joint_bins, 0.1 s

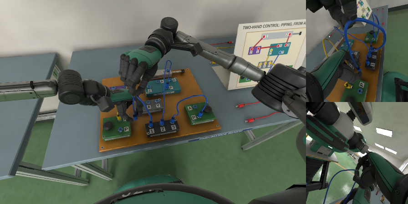R joints 67 36 -64 94 151 -90 -81, 320 -12 1063, -55 46 -69, -53 45 72, 0, tips 18 39 107, 19 52 108, 6 45 62, -10 43 56, -22 41 51. L joints 98 49 -111 124 77 -33 34, 355 -3 911, -25 -19 -95, -63 78 1, 18, tips 15 -29 124, 24 -63 125, 6 -63 125, -10 -40 66, -21 -39 59. Torso joints 273. Base. Head -11 49. Camera 116 -15 1317, 57 -13 -81, -20 -98 2

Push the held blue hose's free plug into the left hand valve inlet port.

128 128 128 128 128 128 128 0 128 128 128 128 128 128 128 128 128 128 128 128 128 128 128 128 128 128 128 128 128 128 27 128 127 128 128 129 128 128 129 128 128 128 128 128 128 128 128 128 128 128 128 128
